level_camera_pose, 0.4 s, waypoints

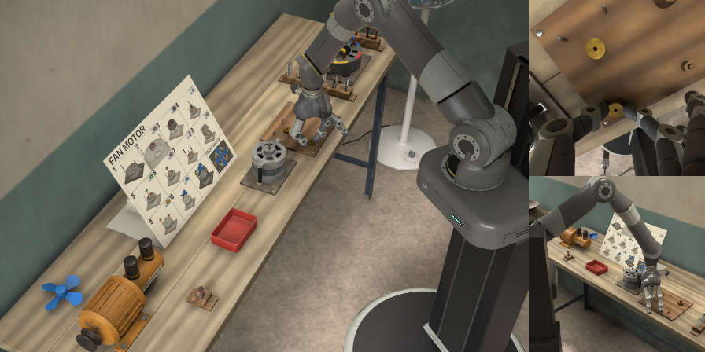R 138 1407 1689, 2 100 1, 86 -2 51, 20, tips 0 -24 175, 30 108 170, 0 19 178, -30 107 170. Base. Camera 1442, 0 68 73, 100 1 0
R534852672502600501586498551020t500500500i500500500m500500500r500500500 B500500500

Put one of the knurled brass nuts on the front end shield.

R534847672502600501586498551005t500508497i500498501m500488496r500501501
